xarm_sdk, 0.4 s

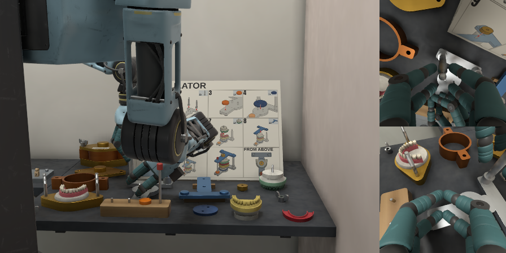R 312 96 40, -25 70 -66, 94 34 0, 0, tips 19 -5 131, 19 8 130, -19 6 129, -19 -7 129. L 372 173 94, 0 0 -100, 87 -50 0, 17, tips 19 17 131, 19 -16 131, -19 -17 131, -19 17 131. Base. Camera -428 -743 398, 73 65 -19, 66 -75 -1
right.set_servo_cartesian([312.0, 95.8, 39.8, -179.8, -48.5, 109.5])
right.set_gripper_position(0)
right.move_thumb(18.6, -5.2, 130.5)
right.move_index(18.6, 7.9, 130.4)
right.move_middle(-18.6, 6.4, 129.0)
right.move_ring(-18.6, -6.7, 129.1)
left.set_servo_cartesian([371.7, 172.9, 93.7, 180.0, 0.2, 60.1])
left.set_gripper_position(129)
left.move_thumb(18.9, 16.7, 131.3)
left.move_index(18.6, -16.5, 130.5)
left.move_middle(-18.6, -17.1, 130.9)
left.move_ring(-18.6, 17.1, 131.0)
base.move(0.0, 0.0, 0.0)

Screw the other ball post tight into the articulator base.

right.set_servo_cartesian([311.0, 95.5, 33.7, -179.4, -48.4, 109.2])
right.move_thumb(18.6, -4.1, 129.5)
right.move_index(18.6, 4.5, 128.9)
right.move_middle(-18.6, 5.3, 128.5)
right.move_ring(-18.6, -5.5, 129.3)
left.set_servo_cartesian([391.0, 173.1, 93.0, 180.2, 0.2, 120.0])
left.set_gripper_position(128)
left.move_thumb(18.9, 16.6, 131.4)
left.move_index(18.6, -16.6, 130.5)
left.move_middle(-18.6, -17.2, 130.8)
left.move_ring(-18.6, 16.7, 130.9)
base.move(-0.2, 0.0, 0.0)
